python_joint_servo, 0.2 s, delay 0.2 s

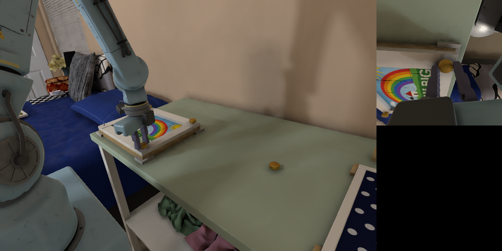R joints -37 28 -20 139 29 20 55, 370 115 53, 0 0 -100, -96 -28 0, 23. Torso joints 473. Base. Camera 106 -381 341, 60 67 -42, 71 -70 -10
arm.servo_j([-0.648, 0.485, -0.354, 2.434, 0.506, 0.342, 0.959])
arm.gripper.move(0.023)
torso.move(0.473)
base.move(0.000, 0.000, 0.000)

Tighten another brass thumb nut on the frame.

arm.servo_j([-0.673, 0.491, -0.389, 2.434, 0.549, 0.354, 1.036])
arm.gripper.move(0.000)
